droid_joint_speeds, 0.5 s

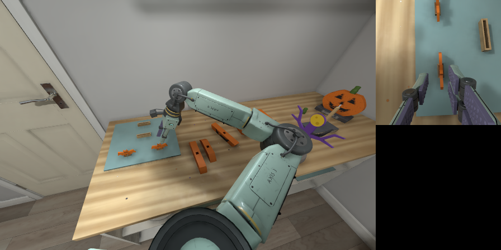R joints 40 93 -77 116 -67 81 -36, 596 221 103, -16 37 -91, 92 40 0, 30. Torso joints 614. Base. Head 12 43. Camera 237 18 549, 71 16 -68, 21 -98 0

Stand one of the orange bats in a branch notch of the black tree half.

[-0.10, -0.02, -0.05, -0.04, -0.03, -0.01, -0.04, 0.75, 0.000, 0.000, 0.000, 0.000, 0.00, 0.00]
